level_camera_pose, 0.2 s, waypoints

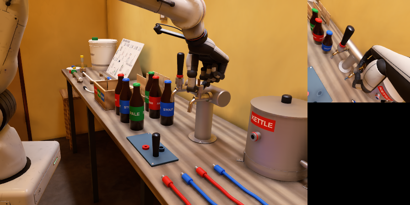R 159 253 893, -1 100 0, 64 0 76, 13, tips 24 41 154, 25 87 156, 9 62 91, -14 58 81, -31 58 73. Base. Camera 467, 0 31 95, 100 -1 0
R540563473499600500564500576013t500500500i500500500m500500500r500500500l500500500 B500500500

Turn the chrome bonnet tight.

R539564473500600500581500559000t502510497i502489496m500501498r499501499l500500499
